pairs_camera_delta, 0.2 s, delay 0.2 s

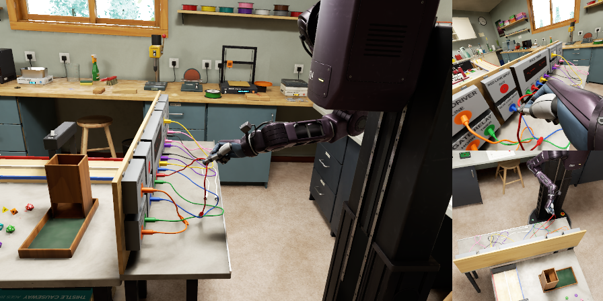R -51 36 931, -75 65 -9, -41 -37 83, 0, tips 22 41 104, 15 39 104, 5 37 57, -8 34 51, -18 34 46. Base. Camera 611, 6 -93 -38

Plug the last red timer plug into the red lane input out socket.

position x=-1 y=-3 z=-2 rotation rx=-0.1 ry=+0.0 rz=+0.0 thumb thumb_x=-9 thumb_y=+5 thumb_z=-2 index index_x=+1 index_y=-5 index_z=-2 middle middle_x=+0 middle_y=+0 middle_z=+1 ring ring_x=+0 ring_y=+0 ring_z=+0 little little_x=+0 little_y=+0 little_z=+0 | base forward=+0 left=+0 turn_left=+0.0
